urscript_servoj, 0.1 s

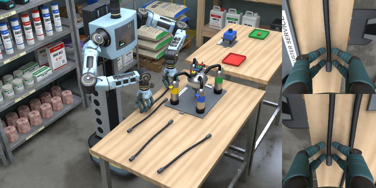R joints 39 54 -56 116 61 -93 52, 401 -217 15, 0 0 -100, 100 1 0, 16, tips 19 -17 131, 19 16 131, -19 16 131, -19 -16 131. L joints 69 33 -91 108 69 -84 77, 399 74 15, 0 0 -100, -100 -1 0, 15, tips 19 15 131, 19 -16 132, -19 -17 131, -19 17 131. Torso joints 660. Base. Camera 1388 -1568 1179, -51 67 -54, 82 58 -5
servoj([0.6736, 0.9380, -0.9771, 2.0204, 1.0575, -1.6163, 0.9085]) # right
rq_move(218) # right
set_thumb([0.019, -0.017, 0.131]) # right
set_index([0.019, 0.016, 0.131]) # right
set_middle([-0.019, 0.016, 0.131]) # right
set_ring([-0.019, -0.016, 0.131]) # right
servoj([1.1977, 0.5725, -1.5819, 1.8772, 1.2031, -1.4631, 1.3356]) # left
rq_move(220) # left
set_thumb([0.019, 0.015, 0.131]) # left
set_index([0.019, -0.016, 0.132]) # left
set_middle([-0.019, -0.017, 0.131]) # left
set_ring([-0.019, 0.017, 0.131]) # left
set_torso([0.660])
set_base([0.000, 0.000, 0.0000])

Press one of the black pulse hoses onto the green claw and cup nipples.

servoj([0.6739, 0.9368, -0.9776, 2.0178, 1.0587, -1.6173, 0.9075]) # right
rq_move(255) # right
set_thumb([0.019, -0.011, 0.131]) # right
set_index([0.019, 0.010, 0.131]) # right
set_middle([-0.019, 0.012, 0.131]) # right
set_ring([-0.019, -0.012, 0.131]) # right
servoj([1.1966, 0.5716, -1.5832, 1.8744, 1.2030, -1.4622, 1.3336]) # left
rq_move(255) # left
set_thumb([0.019, 0.009, 0.131]) # left
set_index([0.019, -0.010, 0.132]) # left
set_middle([-0.019, -0.011, 0.131]) # left
set_ring([-0.019, 0.011, 0.131]) # left
set_base([0.000, 0.000, -0.0001])
